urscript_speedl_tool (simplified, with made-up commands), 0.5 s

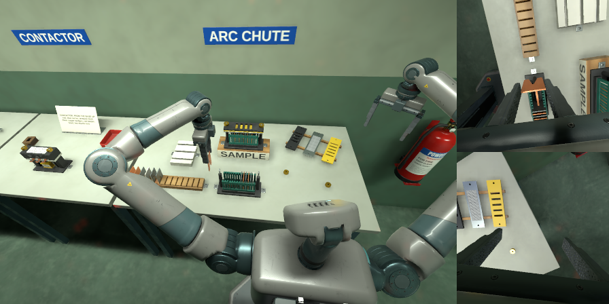R 612 646 695, 0 100 0, 73 0 -68, 128. L -128 689 629, -1 100 0, 14 0 99, 50. Base. Camera 923, -4 73 68, 100 6 0

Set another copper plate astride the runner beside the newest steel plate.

right: speedl(in_tool([0.001, 0.002, 0.001, 0.00, 0.00, 0.00]), a=5)
right: rq_move(0)
left: speedl(in_tool([-0.198, 0.000, 0.029, 0.00, 0.00, 0.00]), a=5)
left: rq_move(175)
set_base([0.000, 0.000, 0.000])
